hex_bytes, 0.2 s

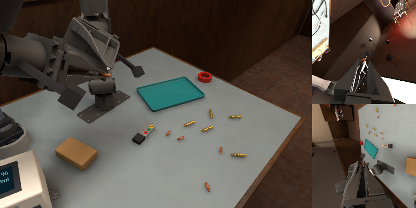R -93 217 355, 55 50 67, -23 86 -45, 6. L -83 225 380, 9 -7 -99, 52 -85 10, 26. Camera 527, 3 62 78, 100 -5 0

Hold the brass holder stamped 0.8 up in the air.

7F380C7FF7F17F3808FA98A88197B57FA81D7EA982
